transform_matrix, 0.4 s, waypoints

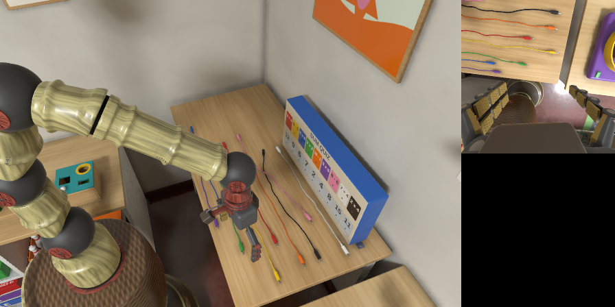R 427 -213 221, 0 0 -100, 0 -100 0, 132. Camera 242 -584 989, 29 62 -72, 88 -48 -6
matrix: 1.000 0.000 -0.001 0.427 0.000 -1.000 0.000 -0.213 -0.001 0.000 -1.000 0.221; gripper: 0.132

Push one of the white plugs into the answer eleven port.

matrix: 0.986 0.164 0.007 0.484 0.164 -0.986 -0.021 -0.156 0.003 0.022 -1.000 0.211; gripper: 0.092
